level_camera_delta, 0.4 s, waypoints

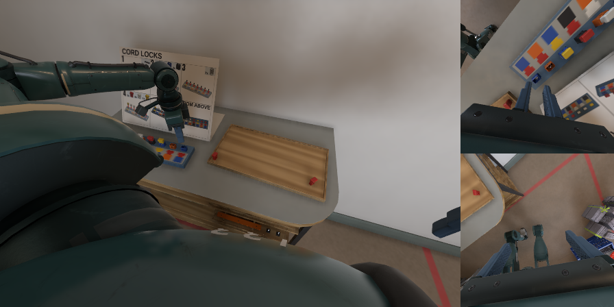R 336 249 51, 0 100 0, 77 0 -64, 110. L -172 424 463, 1 100 0, -28 1 96, 24. Base. Head 40 48. Camera 1281, 0 74 67, 100 0 0

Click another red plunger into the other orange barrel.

R500500500 L588500476499433500500
